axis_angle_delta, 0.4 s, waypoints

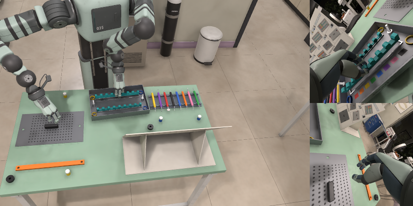R 411 -368 135, 0 1 -100, 94 34 1, 23, tips 13 21 105, 20 57 105, 5 57 105, -8 34 55. L 318 -32 47, 1 -1 -100, -96 27 -1, 8, tips 13 -30 104, 20 -50 105, 5 -50 105, -8 -36 47. Base. Camera 1139 -371 1048, -52 38 -77, 47 87 11

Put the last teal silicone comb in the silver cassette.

right position: -0.1 -0.1 0.0; gripper: 2.4; thumb: 0.0 0.0 0.0; index: 0.0 0.0 0.0; middle: 0.0 0.0 0.0; ring: 0.0 0.0 0.0
left position: 0.0 0.0 -0.3; rotation: 0.14 0.14 0.98 0.5; gripper: 0.0; thumb: 0.1 -1.1 -0.3; index: -0.1 0.6 -0.2; middle: -0.1 0.5 -0.2; ring: 0.0 0.0 0.0
base: 0.0 0.0 0.0
